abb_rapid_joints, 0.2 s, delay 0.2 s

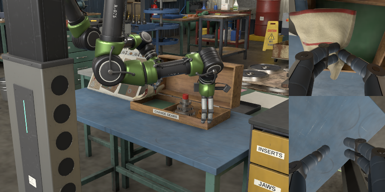R joints 35 -16 113 38 -87 105, 362 -335 123, -1 -1 -100, -74 -67 2, 24, tips 0 -21 145, 12 20 147, -12 20 146. L joints 0 22 66 40 -86 91, 600 148 106, 0 0 -100, 5 -100 0, 0, tips 0 10 144, 12 -3 146, -12 -4 145. Torso joints 753. Base. Camera -733 -1085 600, 69 67 -29, 69 -72 -1
T_ROB_R: MoveAbsJ [34.5,-15.6,112.6,37.9,-87.1,104.5], vmax, fine, tool0;
T_ROB_R: g_MoveTo 23.8;
T_ROB_R: Set_thumb [0.0,-21.0,145.4];
T_ROB_R: Set_index [11.5,19.9,146.6];
T_ROB_R: Set_middle [-11.5,20.0,146.4];
T_ROB_L: MoveAbsJ [-0.2,21.8,66.0,40.0,-86.4,90.9], vmax, fine, tool0;
T_ROB_L: g_MoveTo 0.0;
T_ROB_L: Set_thumb [0.0,10.4,143.7];
T_ROB_L: Set_index [11.5,-3.3,145.6];
T_ROB_L: Set_middle [-11.5,-4.0,145.3];
Set_torso [753.2];
Set_base [0.0,0.0,0.0];

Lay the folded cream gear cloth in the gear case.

T_ROB_R: g_MoveTo 24.1;
T_ROB_R: Set_index [11.5,20.1,146.5];
T_ROB_R: Set_middle [-11.5,20.1,146.4];
T_ROB_L: MoveAbsJ [-5.8,25.2,52.2,41.4,-74.7,88.1], vmax, fine, tool0;
T_ROB_L: Set_thumb [0.0,3.1,140.5];
T_ROB_L: Set_index [11.5,2.5,143.1];
T_ROB_L: Set_middle [-11.5,1.9,142.7];
Set_base [-0.2,0.0,0.0];
